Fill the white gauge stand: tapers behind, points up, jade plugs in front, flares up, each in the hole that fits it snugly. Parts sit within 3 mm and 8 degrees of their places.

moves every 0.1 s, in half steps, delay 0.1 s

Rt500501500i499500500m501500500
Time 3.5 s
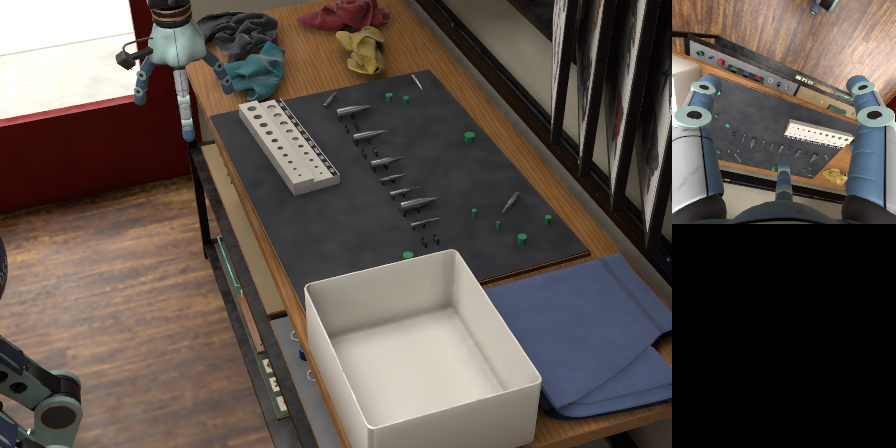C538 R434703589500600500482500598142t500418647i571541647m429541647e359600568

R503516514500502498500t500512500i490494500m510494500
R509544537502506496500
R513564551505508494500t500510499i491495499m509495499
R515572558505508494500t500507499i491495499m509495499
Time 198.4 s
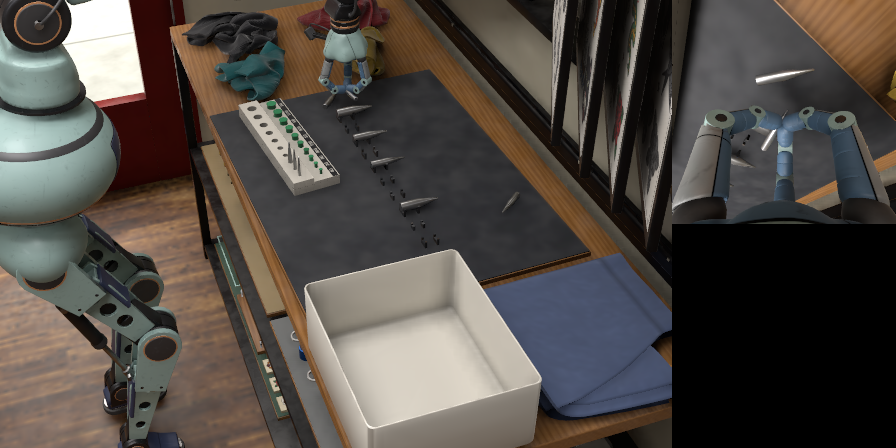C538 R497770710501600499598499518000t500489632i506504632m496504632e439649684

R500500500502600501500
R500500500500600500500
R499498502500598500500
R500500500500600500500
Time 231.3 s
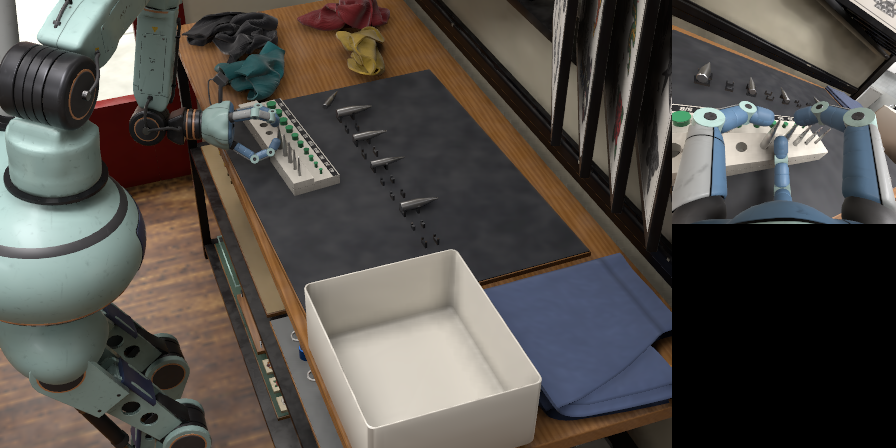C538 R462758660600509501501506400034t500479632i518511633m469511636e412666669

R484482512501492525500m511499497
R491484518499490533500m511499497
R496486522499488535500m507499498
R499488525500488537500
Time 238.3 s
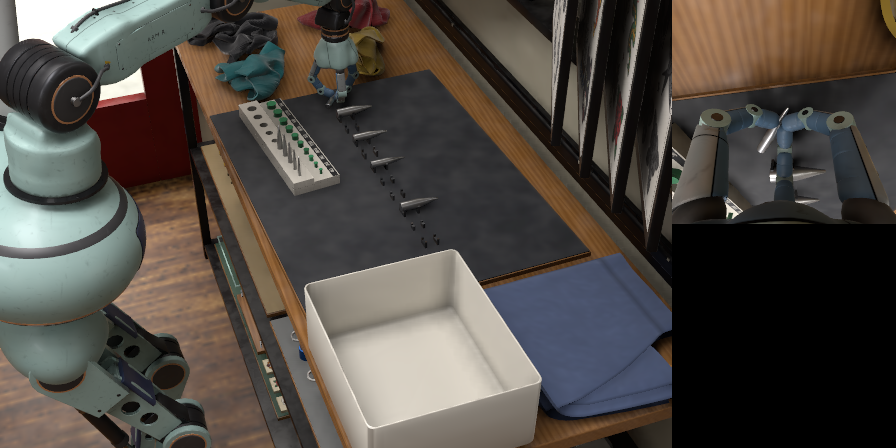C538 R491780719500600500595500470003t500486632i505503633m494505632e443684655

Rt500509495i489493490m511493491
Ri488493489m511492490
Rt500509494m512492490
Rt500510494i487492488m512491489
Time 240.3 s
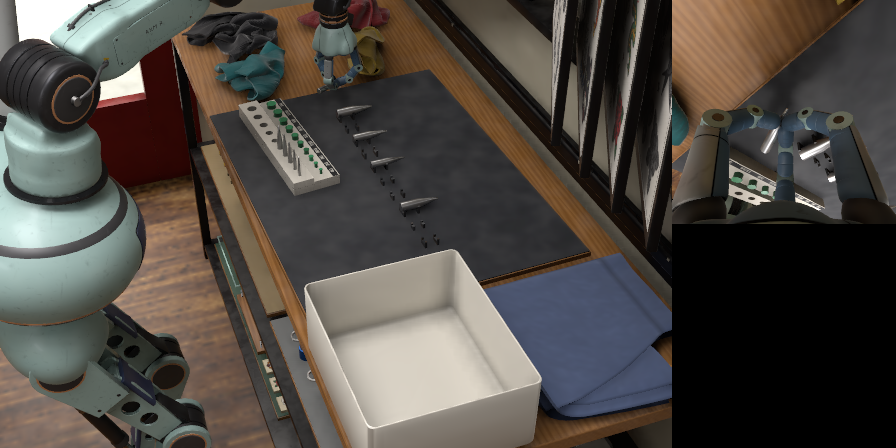C538 R491772719500600500548500412002t500487632i505503632m495505632e443676655

R494494486514548508500
R487488472527518514500
R479484461534506511500
R477484456534504503500
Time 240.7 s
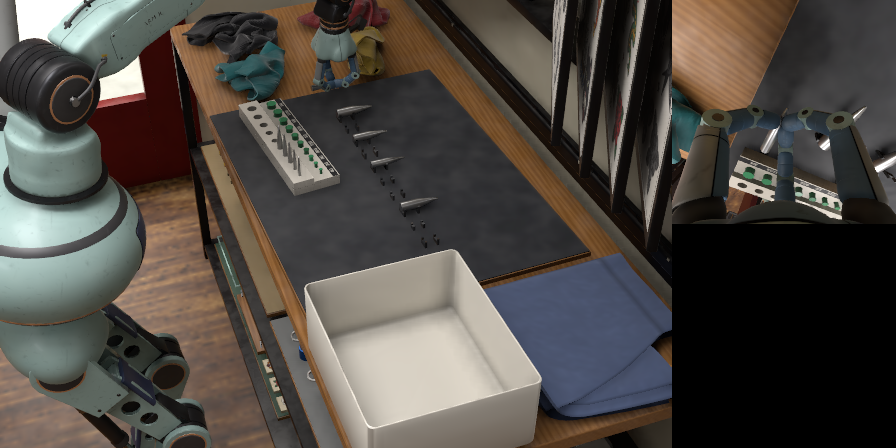C538 R487769713494598521532521408002t500487632i505503632m495505632e445661648

R475482454531508492500
R471482453526510482500
R472484451518512474500
R471486453508516469500
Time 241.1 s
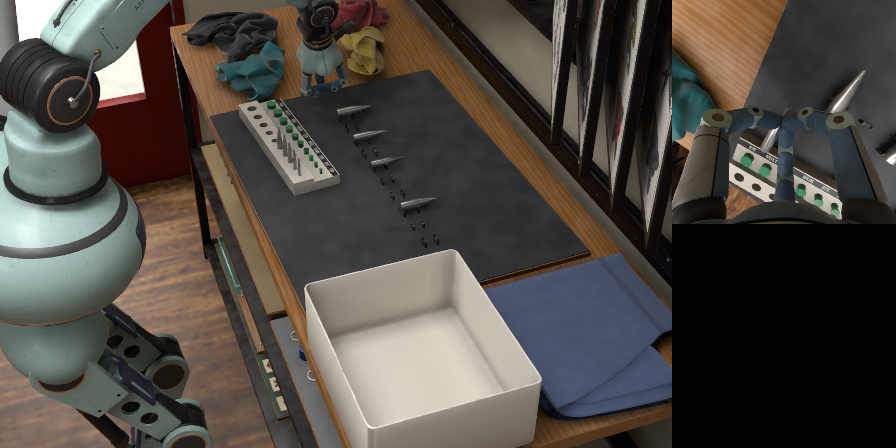C538 R483766705508593536529533410002t500487632i505503632m495505632e442641639

R471486455503516468500
R470488457501516467500
R470490457501516467500
R473492455501518467500
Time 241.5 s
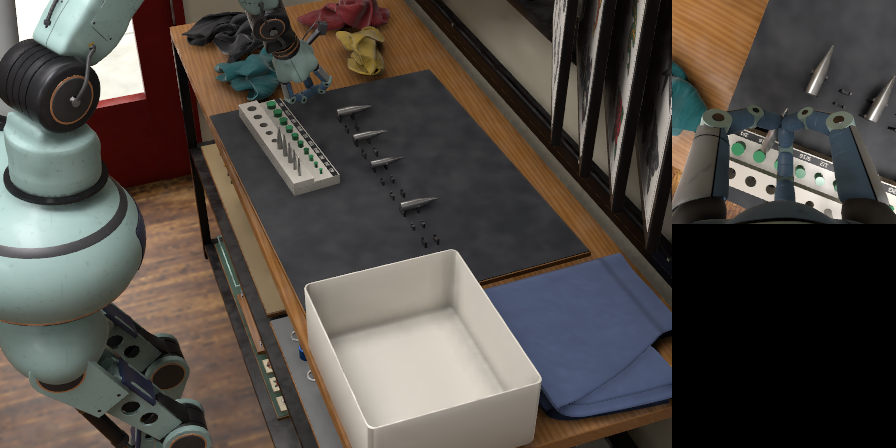C538 R477762694538585535525527407002t500487631i505503632m495505632e434632638

R474490460501518467500
R475490464499518466500
R476492466497520466500
R477494469496520468500
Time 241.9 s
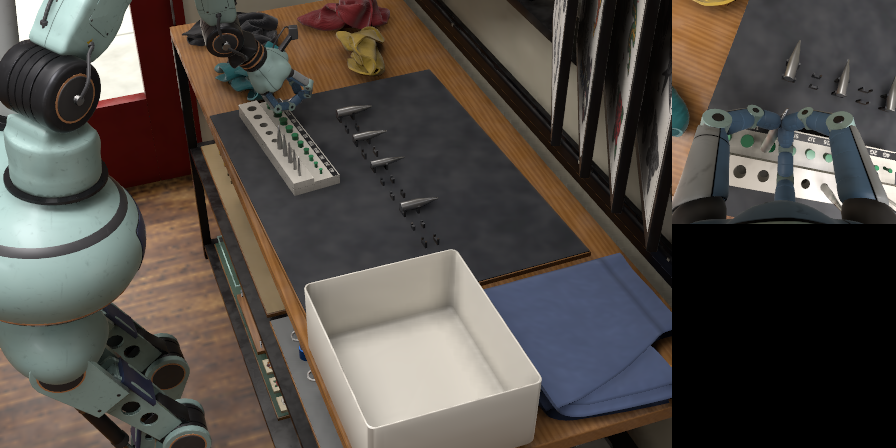C538 R473760686560575529519522404002t500487631i505503632m495505632e427630642

R477494471496520468500
R479494471495522465500
R480496474495522465500
R480498476494520467500
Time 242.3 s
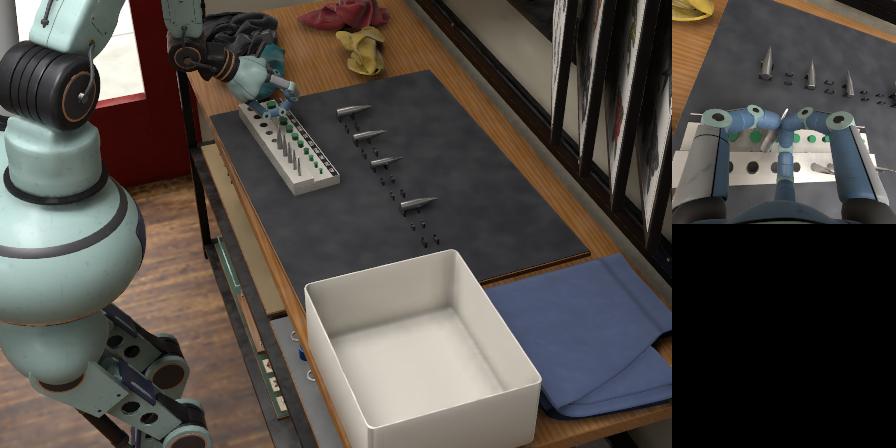C538 R468758678582555515507515401002t500487631i505503632m495505632e420636652

R482498476494520467500
R483498479497520466500
R483498479497520466500
R485498479496520468500
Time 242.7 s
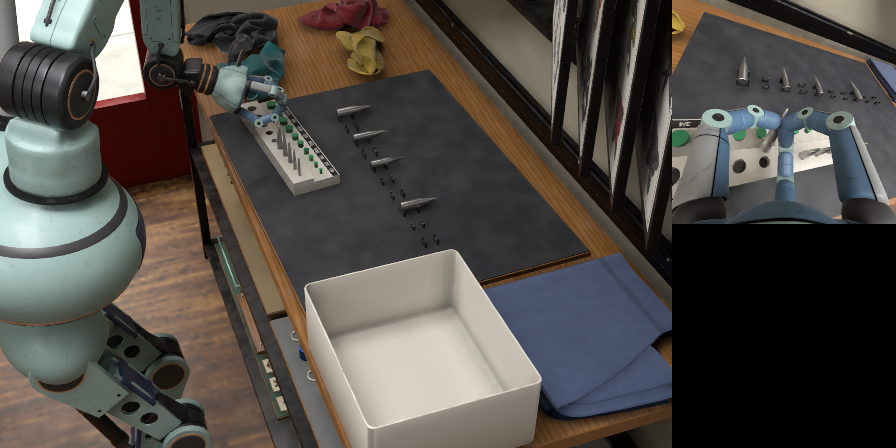C538 R465756673594534500496512401002t500487631i505503632m495505632e413647662

R486498482496520468500
R486500482497522466500
R488500482496522468500
R490500483496520470500
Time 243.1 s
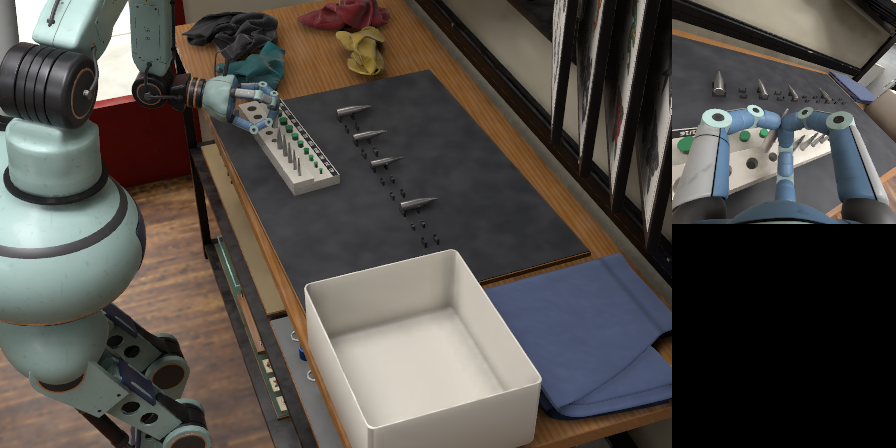C538 R463755669598513486485512402002t500487631i505503632m495505632e409661669

R490500483495520472500
R489500487497520474500
R494504492498512485500
R499508498499504496500
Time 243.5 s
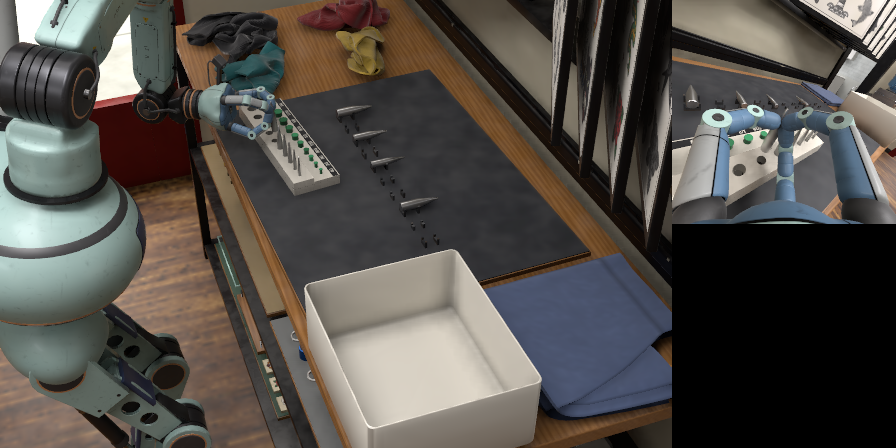C538 R461755666596496474474513404002t500487631i505503632m495505632e408671672

hold
hold
hold
R500500500501500498500
hold
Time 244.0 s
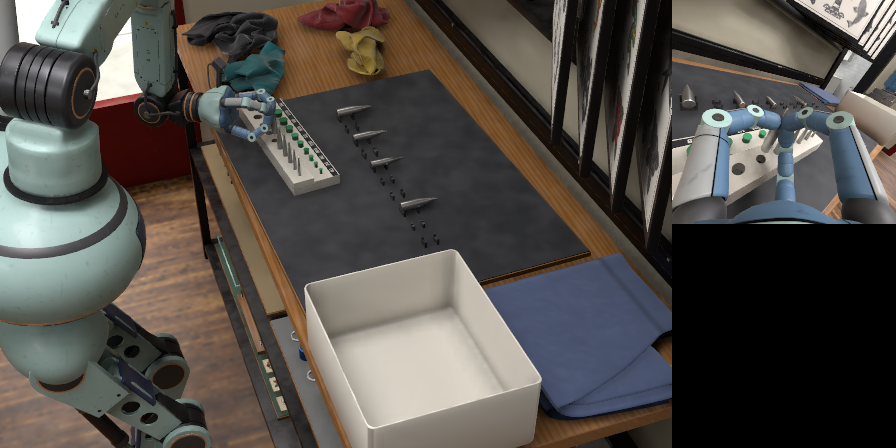C538 R461755665596495473474514404002t500487631i505503632m495505632e408672672

hold
hold
R500502500
R500506500499500502500
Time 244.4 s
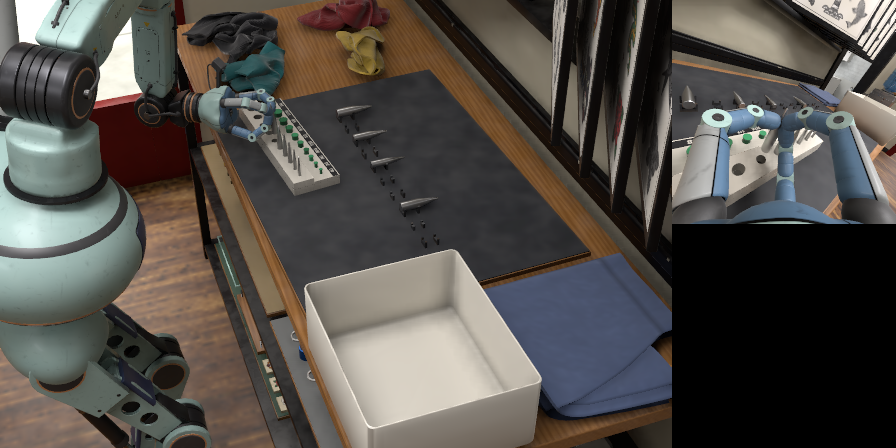C538 R461756665596495473474514404002t500487631i505503632m495505632e408673672

R498510501
R498512501501500502500
R498512501
R498510501
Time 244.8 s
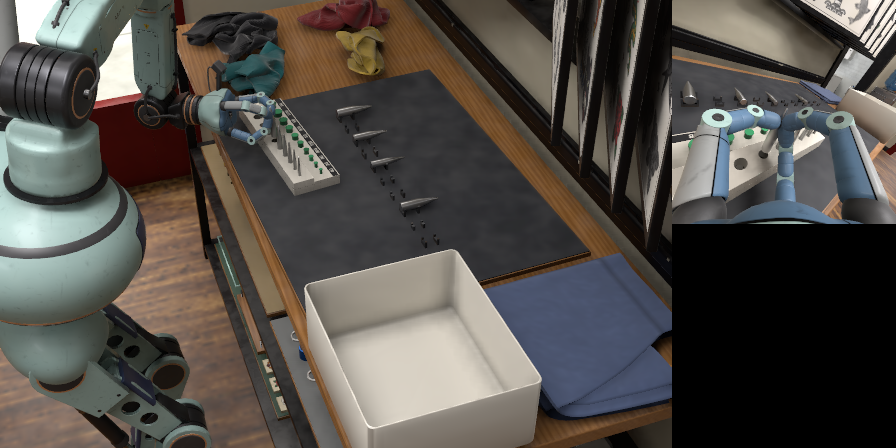C538 R460758666596496473474514405002t500487632i505503632m495505632e407674673

R500510500499500502500
R502508499
R502506499
R502506499
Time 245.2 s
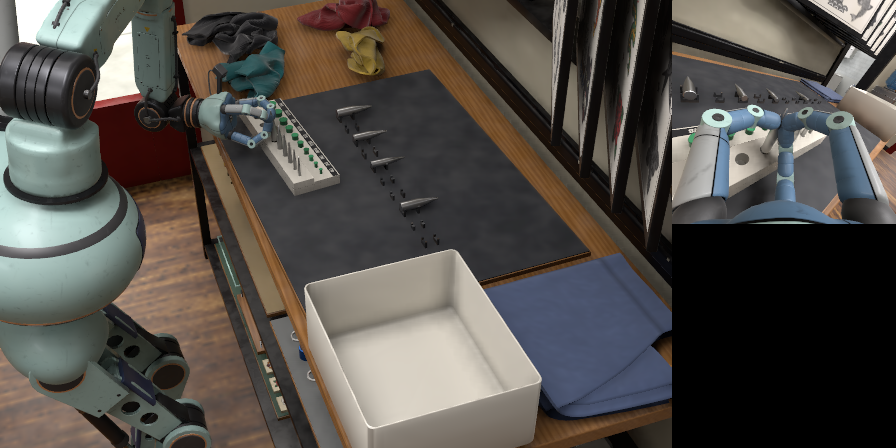C538 R460760666596497473474513404002t500487632i505503632m495505632e408676673

R502506499
R502506501
R500508500
R500508500
